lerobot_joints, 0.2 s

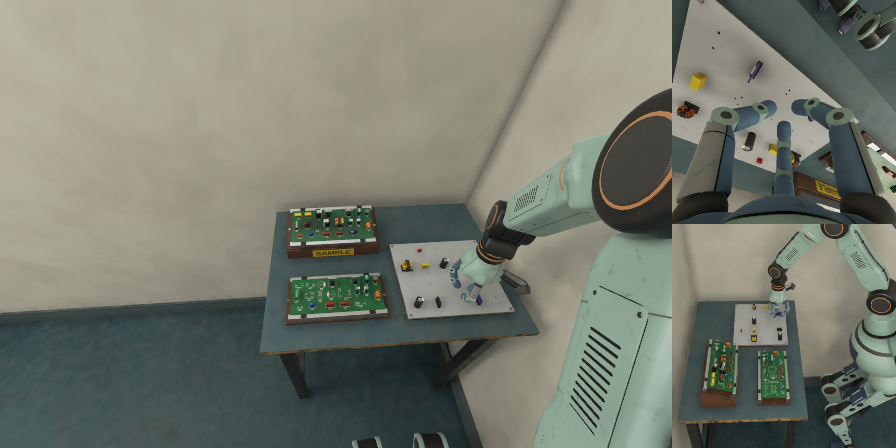R joints 21 22 115 7 34 -125, 385 -157 60, 0 1 -100, -13 99 1, 21, tips 0 -18 146, 16 9 147, -16 9 146. Torso joints 231. Base. Camera 54 204 685, 68 -5 -73, -7 -100 0
{"j1.pos": 21.4, "j2.pos": 22.5, "j3.pos": 115.2, "j4.pos": 7.4, "j5.pos": 33.8, "j6.pos": -124.6, "grip.pos": 15, "thumb_x.pos": 0.0, "thumb_y.pos": -18.5, "thumb_z.pos": 146.1, "index_x.pos": 16.4, "index_y.pos": 9.2, "index_z.pos": 146.8, "middle_x.pos": -16.2, "middle_y.pos": 9.4, "middle_z.pos": 146.3, "t1.pos": 231.0, "forward.pos": 0.0, "left.pos": 0.0, "turn_left.pos": 0.0}

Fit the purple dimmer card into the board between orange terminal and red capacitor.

{"j1.pos": 25.8, "j2.pos": 24.4, "j3.pos": 113.6, "j4.pos": 7.9, "j5.pos": 33.7, "j6.pos": -123.9, "grip.pos": 15, "thumb_x.pos": 0.0, "thumb_y.pos": -18.6, "thumb_z.pos": 146.1, "index_x.pos": 16.3, "index_y.pos": 9.2, "index_z.pos": 146.8, "middle_x.pos": -16.4, "middle_y.pos": 9.4, "middle_z.pos": 146.2, "t1.pos": 230.9, "forward.pos": -0.1, "left.pos": 0.1, "turn_left.pos": 0.0}
